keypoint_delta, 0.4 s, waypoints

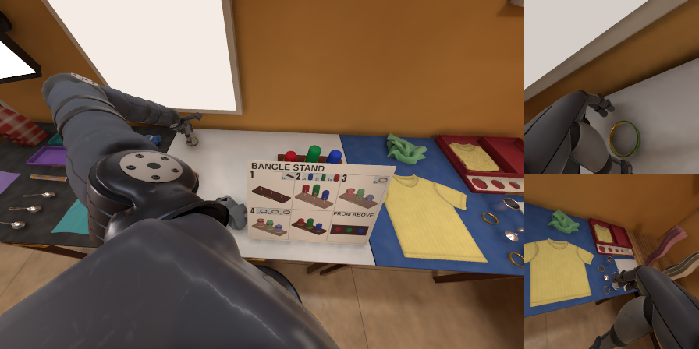R 565 251 5, 0 100 0, 71 0 71, 96, tips 15 -12 123, 21 106 124, 4 106 125, -13 107 122, -28 104 102. L -363 615 663, 0 100 0, 25 0 -97, 81, tips 15 1 124, 24 -95 125, 6 -95 125, -10 -40 66, -21 -39 59. Base. Head 45 55. Camera 1433, 0 82 57, 100 0 0

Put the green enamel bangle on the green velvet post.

R500500500 L499526499500499499500499499t500500500i500500500m500500500r500500500l500500500 B500500500 E499500
